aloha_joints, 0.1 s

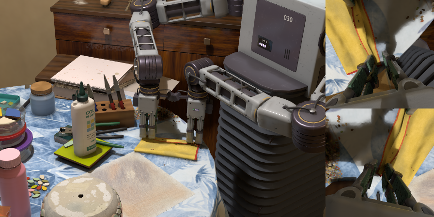R joints 74 41 -87 105 77 -87 -73, 523 -124 789, 0 -1 -100, 68 73 -1, 24. L joints 70 25 -86 113 71 -93 44, 410 -18 790, 0 1 -100, -68 -74 -1, 23. Torso joints 254. Camera 1283 1019 1659, -50 -71 -50, -82 56 3
[1.220, 0.444, -1.509, 1.976, 1.238, -1.617, 0.771, 0.21, 1.300, 0.724, -1.511, 1.837, 1.339, -1.515, -1.279, 0.21, 0.254]

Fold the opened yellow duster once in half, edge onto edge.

[1.241, 0.429, -1.483, 1.993, 1.270, -1.651, 0.794, 0.21, 1.325, 0.746, -1.492, 1.869, 1.370, -1.546, -1.275, 0.21, 0.254]
